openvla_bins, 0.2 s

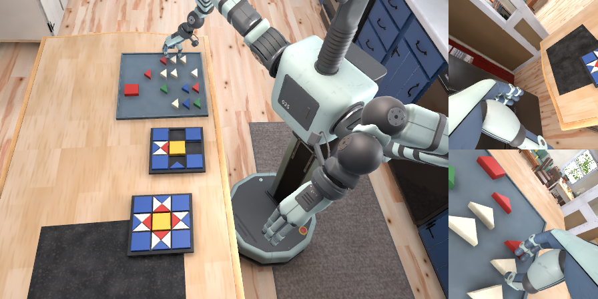R -226 -415 1452, -9 57 82, -99 0 -11, 27, tips 13 20 105, 20 59 105, 6 60 105, -9 33 55. L 123 140 654, -7 57 82, 82 -43 37, 81, tips 13 10 103, 18 -89 104, 3 -89 105, -11 -90 102. Base. Camera 1021, 8 -56 -82

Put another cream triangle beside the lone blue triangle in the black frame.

128 131 133 128 128 128 86 128 128 128 128 128 128 128 128 128 128 128 128 128 128 128 128 128 128 255 128 128 128 128 128 128 128 128 128 128 128 128 128 128 128
